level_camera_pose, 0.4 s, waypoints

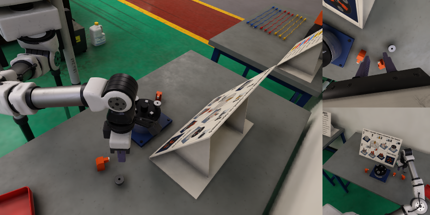R -49 531 340, 0 100 0, 3 0 -100, 38. Base. Camera 1467, 8 71 70, 99 -12 0
R488633335500600500503500400038 B500500500

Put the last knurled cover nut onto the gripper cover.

R487639321500600500546500411038
